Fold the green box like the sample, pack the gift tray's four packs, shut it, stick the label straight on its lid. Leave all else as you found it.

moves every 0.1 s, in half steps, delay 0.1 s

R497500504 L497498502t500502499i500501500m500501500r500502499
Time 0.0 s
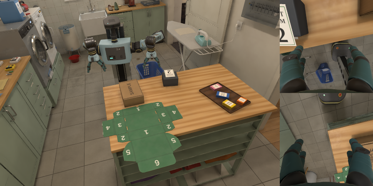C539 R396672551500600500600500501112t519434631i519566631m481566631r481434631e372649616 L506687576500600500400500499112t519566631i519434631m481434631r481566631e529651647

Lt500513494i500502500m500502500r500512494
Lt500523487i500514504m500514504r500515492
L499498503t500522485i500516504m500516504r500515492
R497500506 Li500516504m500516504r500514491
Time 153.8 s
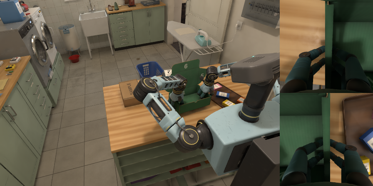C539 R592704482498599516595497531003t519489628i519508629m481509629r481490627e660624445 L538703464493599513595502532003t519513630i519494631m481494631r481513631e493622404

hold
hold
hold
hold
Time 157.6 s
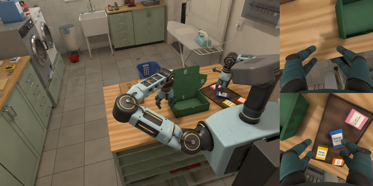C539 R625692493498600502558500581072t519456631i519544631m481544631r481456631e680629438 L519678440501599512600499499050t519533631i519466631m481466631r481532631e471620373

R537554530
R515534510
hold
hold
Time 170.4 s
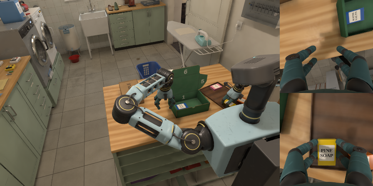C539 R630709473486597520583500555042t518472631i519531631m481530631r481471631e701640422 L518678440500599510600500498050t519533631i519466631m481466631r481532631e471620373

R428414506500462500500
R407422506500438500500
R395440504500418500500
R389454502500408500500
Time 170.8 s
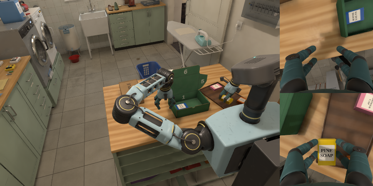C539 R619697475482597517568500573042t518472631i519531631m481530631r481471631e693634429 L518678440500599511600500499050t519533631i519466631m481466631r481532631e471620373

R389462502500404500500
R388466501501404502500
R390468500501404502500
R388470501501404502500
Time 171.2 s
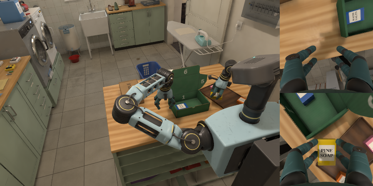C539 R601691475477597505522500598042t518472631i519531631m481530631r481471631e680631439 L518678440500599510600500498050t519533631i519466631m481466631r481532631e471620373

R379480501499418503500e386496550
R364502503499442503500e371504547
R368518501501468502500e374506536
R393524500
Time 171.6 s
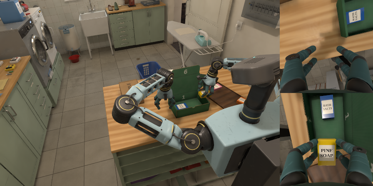C539 R584689476477597495482501598042t518472631i519531631m481530631r481471631e666630445 L518678440500599511600500499050t519533631i519466631m481466631r481532631e471620373

R431518500
R467510498
hold
R499500498501500502500
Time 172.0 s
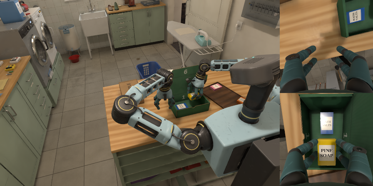C539 R569692476477597494476500597042t518472631i519531631m481530631r481471631e652632448 L518678440500599511600500498050t519533631i519466631m481466631r481532631e471620373

hold
hold
R502532499
R503566498
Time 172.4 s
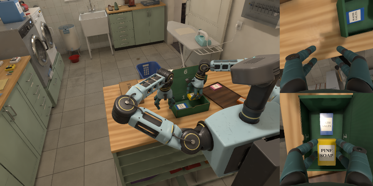C539 R569692476476597494476500597042t518472631i519531631m481530631r481471631e652632448 L518678440501599511600500499050t519533631i519466631m481466631r481532631e471620373

R503592498
R503598498
R503578496
R503554496
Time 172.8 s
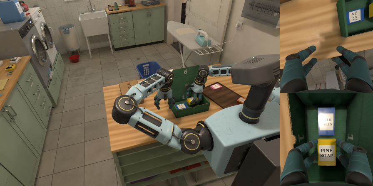C539 R569704476476597494476500597042t518472631i519531631m481530631r481471631e651637449 L518678440500599511600500499050t519533631i519466631m481466631r481532631e471620373

hold
hold
R502502499
hold
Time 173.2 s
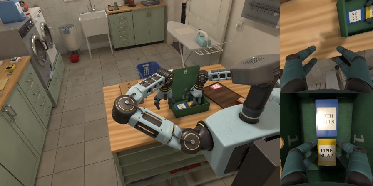C539 R569711476476597494476500597042t518472631i519531631m481530631r481471631e651641450 L518678440500599511600500498050t519533631i519466631m481466631r481532631e471620373

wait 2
Rt500505500i500492499m500492499r500508499
Rt500501500i500501500m500499500r500499500
Rt500498500i500502500m500502500r500498500
Rt500496500i500504500m500504500r500496500
Rt500489500i500510500m500510500r500489500
Rt500485500i500513500m500513500r500486500
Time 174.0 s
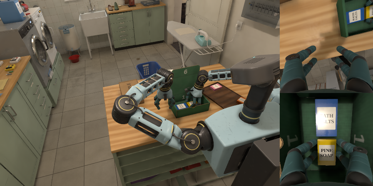C539 R569711476476597494476500597047t518470631i519533631m481533631r481469631e651641450 L518678440500599511600500499050t519533631i519466631m481466631r481532631e471620373

Rt500489500i500509500m500509500r500489500
Ri500504500
Rt500499500
hold
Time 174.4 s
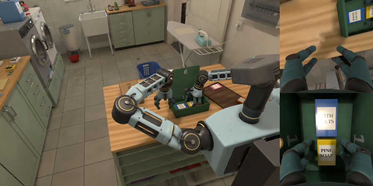C539 R569711476476597494476500597071t518456631i519544631m481543631r481456631e651641450 L518678440500599511600500498050t519533631i519466631m481466631r481532631e471620373

R503478498
R503438498e503468496
R513402495499500503500
R534382490498500505500
R569392492497504511500
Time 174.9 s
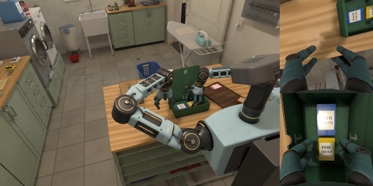C539 R570704476476597494476500597071t518456631i519544631m481543631r481456631e652637449 L518678440501599510600500498050t519533631i519466631m481466631r481532631e471620373

R606420498495510516500
R620450506496526518500
R613474510498552513500
R594490516498574505500e589492455
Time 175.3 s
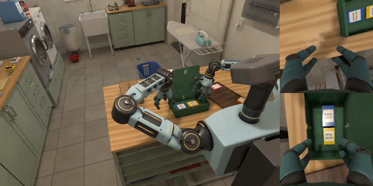C539 R585689476467594496485499599071t518456631i519544631m481544631r481456631e674633442 L518678440501599511600500498050t519533631i519466631m481466631r481532631e471620373

R579496527498588501500
R570498532498592501500
R569500533500594500500
R570500532500594500500
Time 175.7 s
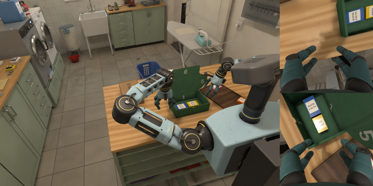C539 R598688481467594511532500595071t518456631i519544631m481544631r481456631e684632436 L518678440501599511600500499050t519533631i519466631m481466631r481532631e471620373

R570500532500596500500
R563502536499596498500e513486486
R552508544500596500500
R544514551500594500500
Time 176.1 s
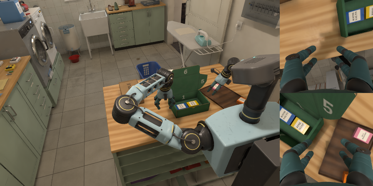C539 R608688486475594524571500571071t518456631i519544631m481544631r481456631e687631433 L518678440500599510600500499050t519533631i519466631m481466631r481532631e471620373

R542516555502594499500
R544518558501594497500
R546518566502596499500
R542518568502596499500e447492532
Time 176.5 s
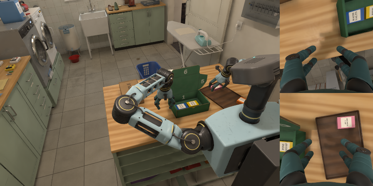C539 R617692496493594533598500519071t518456631i519544631m481544631r481456631e683630436 L518678440500599511600500498050t519533631i519466631m481466631r481532631e471620373

R534516568502596499500e435494536
R526518563502596499500e426498539
R520518560502594499500e418502539
R519516558502594499500e414512539
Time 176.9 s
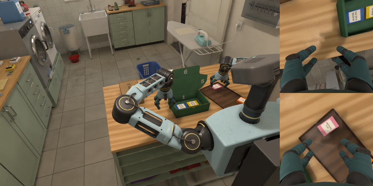C539 R622694506509594532596500472071t518456631i519544631m481544631r481456631e676629440 L518678440500599511600500498050t519533631i519466631m481466631r481532631e471620373

R521514555502594499500e412518535
R524510551502596499500
R526508550502596499500
R522510547502580499500
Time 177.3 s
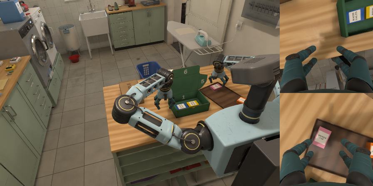C539 R627697517527594521564500423071t518456631i519544631m481544631r481456631e659632447 L518678440500599511600500499050t519533631i519466631m481466631r481532631e471620373

R515510544500552500500
R510510534500528500500
hold
hold
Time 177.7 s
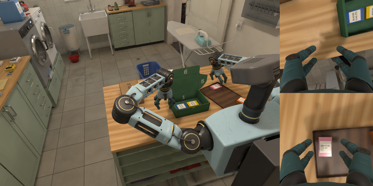C539 R630698523532594513539499408071t518456631i519544631m481544631r481456631e649637449 L518678440500599511600500498050t519533631i519466631m481466631r481532631e471620373

R502500499503500501500
hold
hold
hold
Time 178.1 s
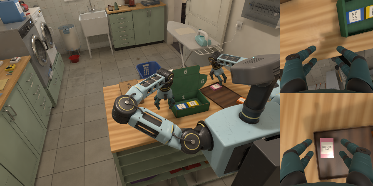C539 R630699524532594513537500407071t518456631i519544631m481544631r481456631e648638449 L518678440500599511600500498050t519533631i519466631m481466631r481532631e471620373

R503530498500498500500t500505500i500495500m500495500r500504500
R508558498
R508566498t500505500m500495500r500504500
R505554497t500505500i500495500m500495500r500504500
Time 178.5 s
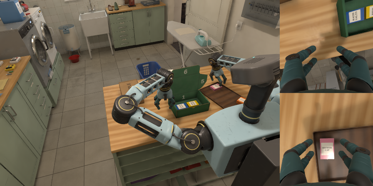C539 R630703524532594513538500407065t518460631i519541631m481541631r481458631e648639450 L518678440500599511600500499050t519533631i519466631m481466631r481532631e471620373

R503536496t500505500i500495500m500495500r500505500
R502522495t500505500i500495500m500495500
Rt500505500i500495500m500495500r500505500
R503510494t500505500i500495500m500495500r500505500
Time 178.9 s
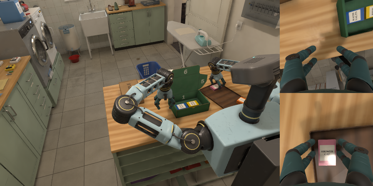C539 R631710524532594513538500408053t518466631i519535631m481535631r481463631e648643450 L518678440500599511600500498050t519533631i519466631m481466631r481532631e471620373

Rt500505500i500495500m500495500r500505500
Rt500505500i500495500m500495500r500505500
Rt500505500i500495500m500495500r500505500
Rt500505500i500495500m500500499r500500499
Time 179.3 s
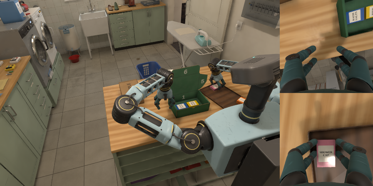C539 R631711524532594513538500408042t518472631i519530631m481531631r481467631e648643450 L518678440500599510600500498050t519533631i519466631m481466631r481532631e471620373

Rt500505500i500495500
Rt500505500i500494500
Rt500505500i500494500
Rt500501500i500494500m500500501r500500501
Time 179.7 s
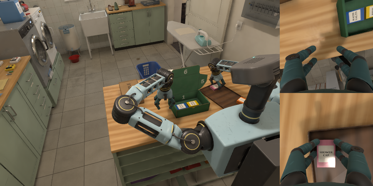C539 R631711524532594513538500408031t518477631i519524631m481532631r481467631e648643450 L518678440500599511600500499050t519533631i519466631m481466631r481532631e471620373

Rt500502499i500497499m500498500r500502500
Rt500506498i500491497m500492499r500508499
Rt500510496i500486495m500486497r500514497
Rt500511496i500484494m500485497r500515497
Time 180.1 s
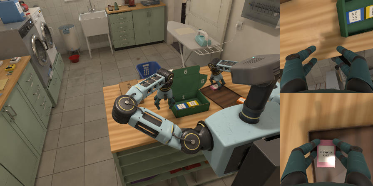C539 R631711524532594513538500408030t518477631i519523631m481530631r481469631e648643450 L518678440500599511600500499050t519533631i519466631m481466631r481532631e471620373

hold
Rt500511497
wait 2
R501484497
R499468494500498500500
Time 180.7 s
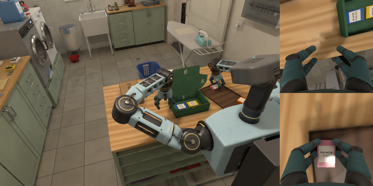C539 R631711524532594513538500408029t518478631i519524631m481530631r481470630e648643450 L518678440500599511600500498050t519533631i519466631m481466631r481532631e471620373

R491440475500488500500
R485422456500472500500
R478424444500448500500
R476442440500428500500
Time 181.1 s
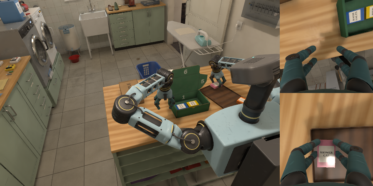C539 R629702521531594516546500411029t518478631i519524631m481530631r481470630e653638449 L518678440501599510600500498050t519533631i519466631m481466631r481532631e471620373

R473458439500412500500
R470468439498406501500e576468469
R472474433498404501500e577476466
R476476429498402501500e576486464
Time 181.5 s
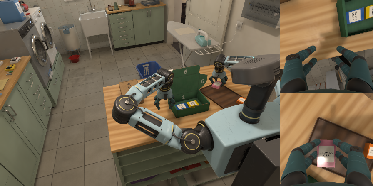C539 R624695512520594529582500442029t518478631i519524631m481530631r481470630e666630444 L518678440501599510600500499050t519533631i519466631m481466631r481532631e471620373

R478478423498402501500e577494462
R478478423500402500500e570500461
R468480431500402500500
R456480438498402501500
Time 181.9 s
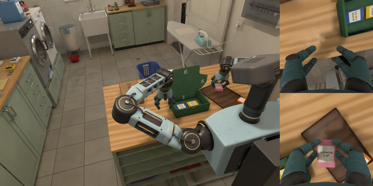C539 R620691501503594535600500492029t518478631i519524631m481530631r481470630e679628438 L518678440501599510600500499050t519533631i519466631m481466631r481532631e471620373

R454480439498402501500
R457480439498402501500
R455482440500402500500
R453486444500400500500e509506495
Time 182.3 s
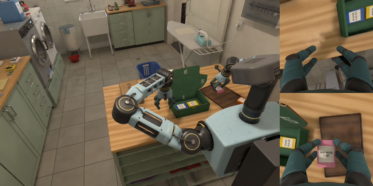C539 R612688491485594531589500545029t518478631i519524631m481530631r481470630e686629434 L518678440501599510600500499050t519533631i519466631m481466631r481532631e471620373

R444490453500400500500
R436494460498402501500
R430498466498402501500
R429498467498402501500
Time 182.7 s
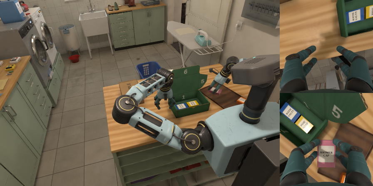C539 R603687483472594518553499585029t518478631i519524631m481530631r481470630e686630434 L518678440500599511600500499050t519533631i519466631m481466631r481532631e471620373

R429498467499402503500
R426498466499404503500e440504536
R413502466501416502500e424504540
R397506468501430502500e407504543
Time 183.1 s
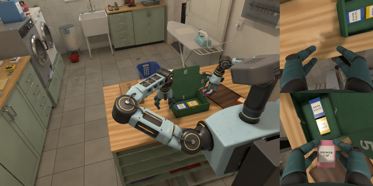C539 R589687477466594498496500600029t518478631i519524631m481530631r481470630e675631441 L518678440500599511600500498050t519533631i519466631m481466631r481532631e471620373

R371512469501456502500e386504543
R348516470e367504537
R331518473501492502500e351504528
R331520475
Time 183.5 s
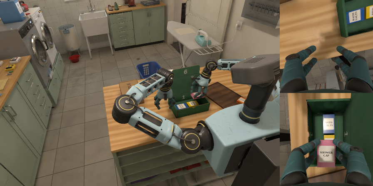C539 R570689474467594492477501597029t518478631i519524631m481530631r481470630e661632447 L518678440500599510600500499050t519533631i519466631m481466631r481532631e471620373

R362516479
R402512484
R447506491
hold
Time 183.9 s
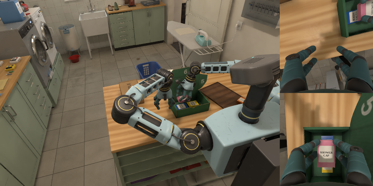C539 R548692470467594491476501597029t518478631i519524631m481530631r481470630e638634448 L518678440501599511600500499050t519533631i519466631m481466631r481532631e471620373

R495500498
hold
hold
hold
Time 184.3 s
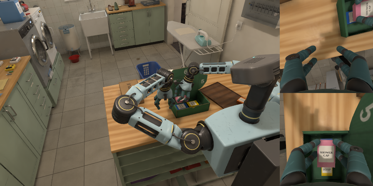C539 R547692471466594492477500597029t518478631i519524631m481530631r481470630e637634448 L518678440500599511600500498050t519533631i519466631m481466631r481532631e471620373

R503522498
R503546498
R503564498
R503568498
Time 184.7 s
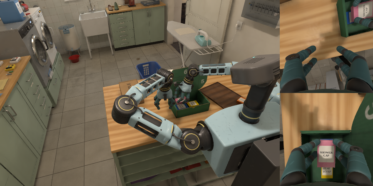C539 R546697470466594492477500597029t518478631i519524631m481530631r481470630e637636449 L518678440501599511600500499050t519533631i519466631m481466631r481532631e471620373

R503558498
R503540498
R503524496
hold
